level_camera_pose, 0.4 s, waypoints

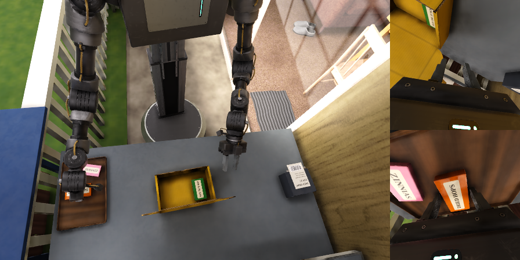R -441 1003 123, -30 95 -5, 17 0 -98, 69. L 221 880 211, -2 65 -76, 94 28 21, 40. Base. Camera 1023, 7 91 40, 100 -8 0
R390751281470595495517500402069 L555720303498565424594528521040 B500500500

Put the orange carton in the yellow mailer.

R390751281470595495517500402063
